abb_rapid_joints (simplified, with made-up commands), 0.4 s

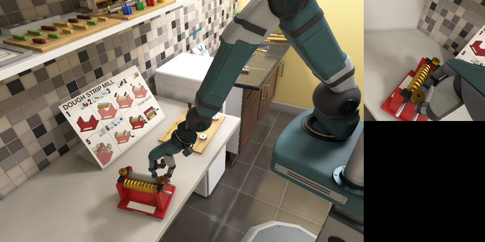R joints -48 29 125 -14 26, 386 402 987, -13 25 -96, 89 46 0, 8, tips 10 30 123, 18 61 125, 6 45 63. Torso joints 722. Base. Camera -52 699 1585, 59 -55 -59, -72 -69 -8
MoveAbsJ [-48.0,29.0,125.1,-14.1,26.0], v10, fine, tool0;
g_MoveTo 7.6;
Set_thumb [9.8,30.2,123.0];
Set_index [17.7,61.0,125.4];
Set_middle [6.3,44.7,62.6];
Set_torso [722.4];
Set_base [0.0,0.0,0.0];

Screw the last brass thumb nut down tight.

MoveAbsJ [-48.1,29.0,125.2,-14.3,26.2], v20, fine, tool0;
g_MoveTo 16.5;
Set_thumb [6.3,22.9,123.1];
Set_index [17.9,68.3,125.8];
Set_middle [6.3,44.2,64.1];
Set_base [-0.2,0.0,0.1];
